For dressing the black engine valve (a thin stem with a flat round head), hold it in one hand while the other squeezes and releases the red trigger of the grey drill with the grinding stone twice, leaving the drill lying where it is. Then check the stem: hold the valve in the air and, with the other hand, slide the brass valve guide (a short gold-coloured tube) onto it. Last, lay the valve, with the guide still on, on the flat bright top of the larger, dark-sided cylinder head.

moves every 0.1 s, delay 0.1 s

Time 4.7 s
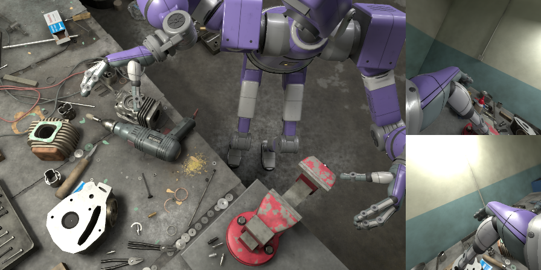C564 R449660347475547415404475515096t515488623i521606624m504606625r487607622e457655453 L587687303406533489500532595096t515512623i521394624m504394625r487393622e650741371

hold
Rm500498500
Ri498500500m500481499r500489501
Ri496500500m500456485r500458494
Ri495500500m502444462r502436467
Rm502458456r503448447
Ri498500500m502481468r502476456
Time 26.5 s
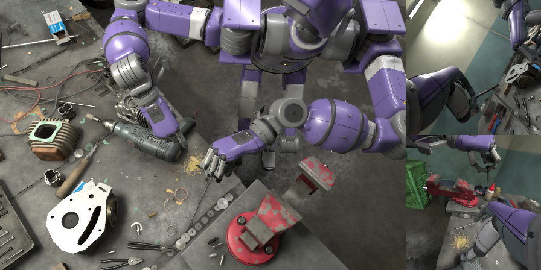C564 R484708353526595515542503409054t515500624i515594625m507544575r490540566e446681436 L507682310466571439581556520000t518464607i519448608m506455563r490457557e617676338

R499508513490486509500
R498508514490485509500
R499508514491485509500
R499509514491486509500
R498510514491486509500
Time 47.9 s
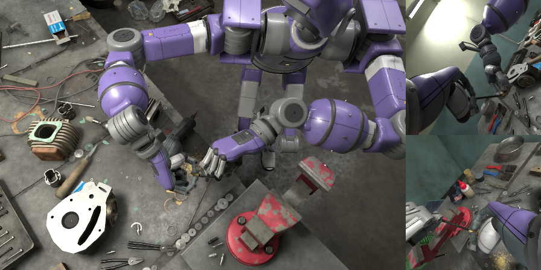C564 R498699317582553519484554418000t518535606i521555607m507545562r490543556e447682400 L507682310466571439581556520000t517463606i519448608m506455563r490457557e617676338

hold
R501500499
R502501499
hold
Rt502508497
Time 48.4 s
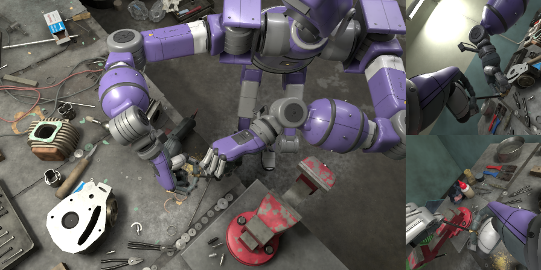C564 R499699317582553519484554418000t518535606i521555607m507545562r490543556e447682399 L507682310466571439581556520000t517463606i519448608m506455563r490457557e617676338

hold
hold
hold
hold
R500501500
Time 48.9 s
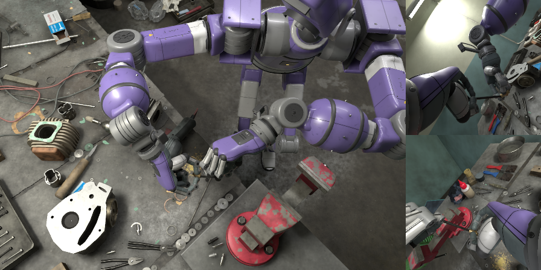C564 R499699317582553519484554418000t519535606i521555607m507545562r490543556e447682399 L507682310466571439581556520000t517463606i519448608m506455563r490457557e617676338

hold
R500501499
hold
hold
hold
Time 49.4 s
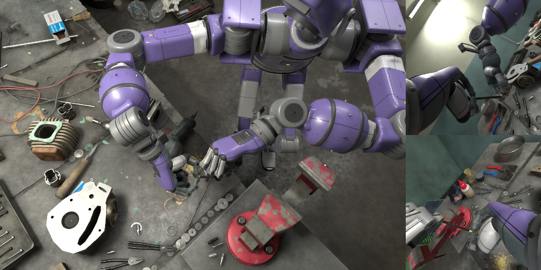C564 R499700317582553519484554418000t519535607i521555607m507545562r490543556e447682399 L507682310466571439581556520000t517463606i519448608m506455563r490457557e617676338

R501500500498500497500
R501500499495500493500
R501500499493500491500
R501500499492500490500
R501501500492499489500
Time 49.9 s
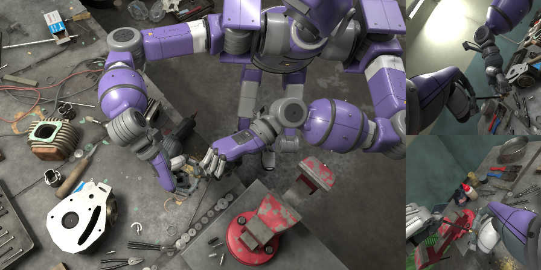C564 R500699316587546516489550414000t519535607i521555607m507545562r490543556e446683401 L507682310466571439581556520000t517463606i519448608m506455563r490457557e617676338

R501501500492499489500
R501501499492500489500
R501500499493500491500
R500500500496500494500t503508496i499492496
hold
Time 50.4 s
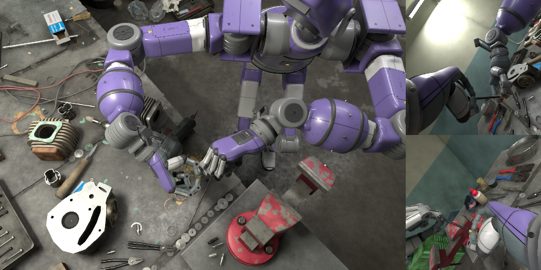C564 R501699316594531512498539408000t519535607i521555607m507545562r490543556e445685407 L507682310466571439581556520000t517463606i519448608m506455563r490457557e617676338

hold
R500500499497500497500
R500500499494499494500t500508496i501494497
hold
R501499500
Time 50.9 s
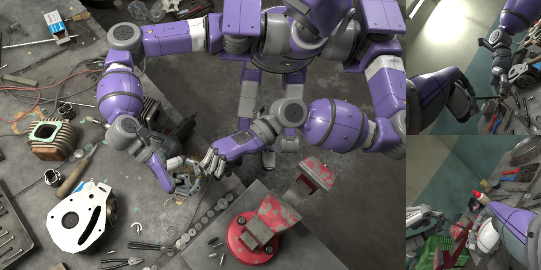C564 R501699316596526511502534406000t521535607i519554608m507545562r490543556e445686408 L507682310466571439581556520000t517463606i519448608m506455563r490457557e617676338

R502497500
R502497499
R502496498
R502495498 Lt501496498
R503494498
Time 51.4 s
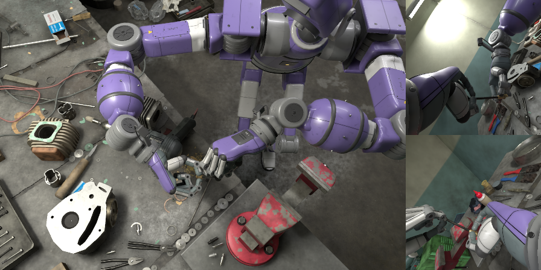C564 R501697315596525511502534406000t520535607i519554608m507545562r490543556e445686407 L507682310466571439581556520000t517463606i519448608m506455563r490457557e617676338

R504493498
R504493497
R504492497
R505491497
R505491497
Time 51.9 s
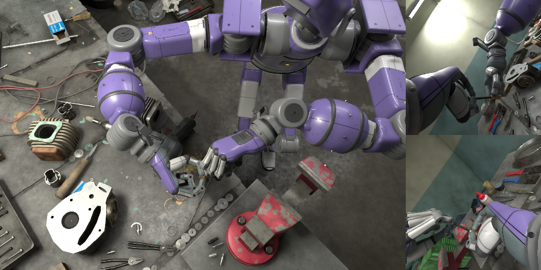C564 R503693314596525511502534406000t520535607i519555608m507545562r490543556e445685405 L507682310466571439581556520000t517463606i519448608m506455563r490457557e617676338

R505492497t500508496i501493496
R504492497
R504492497
R504492497
R504494498
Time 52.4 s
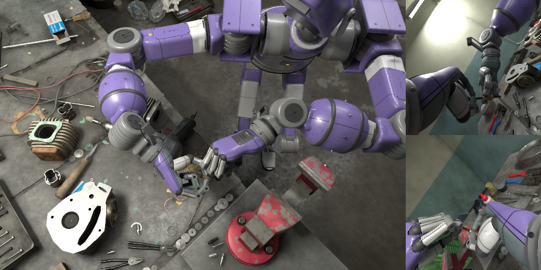C564 R506689312596525511502534406000t520535607i520555608m507545562r490543556e446685403 L507682310466571439581556520000t517463606i519448608m506455563r490457557e617676338

R503496498
R502498499
hold
hold
R500500500 Lt501498499i500502499
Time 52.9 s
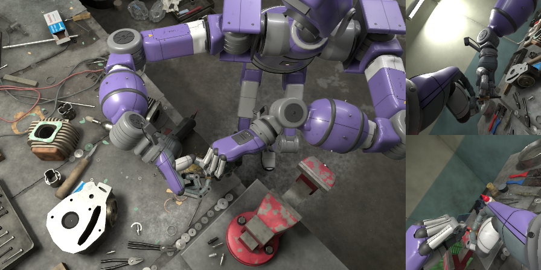C564 R507688312596525511502534406000t520535607i520555608m507545562r490543556e446685402 L507682310466571439581556520000t517463606i519448608m506455563r490457557e617676338

L500499500t499500500i500501500
Lt500501500i500499500
L501499501t500502500i500498500
L501499501t500503500i500497500
L502498501t500503500i500496500
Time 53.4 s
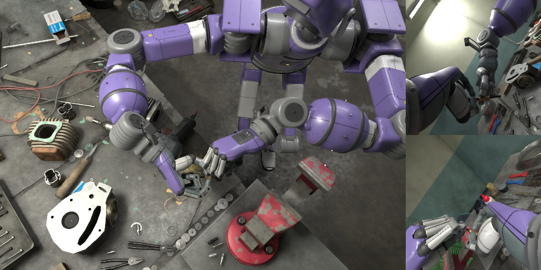C564 R507688312596525511502534406000t520535607i520555608m507545562r490543556e446685402 L507681310465571439581556520000t517465606i519447608m506455563r490457557e617676338

L504494505t500508502i499489500m500501505r500502504
L509488509t499512501i498485499m500500506r500501505
L517482514m500500506r500501505
R499500500 L524478517t500505500m500501505r500501505
R494501500500502501500 L529478517t500499499m500501504r500501504
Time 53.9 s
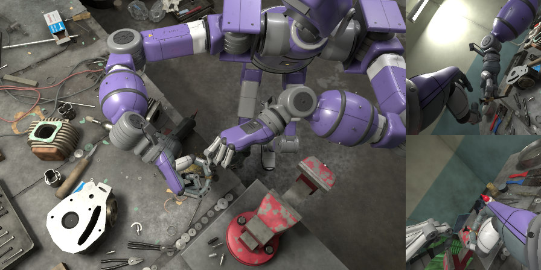C564 R507688312596525511502534406000t520535607i520555608m507545562r490543556e446685402 L513676314465571439581556520019t517477607i518431607m506455570r490459562e621672339

R489503501500505502500 L529480515m500501504r500501503
R483505501501507504500 L522485511t500499499
R479506500502509505500 L515490508r500500501
R475507500502511506500t499508496i501493495 L507495504
R472508500501512506500
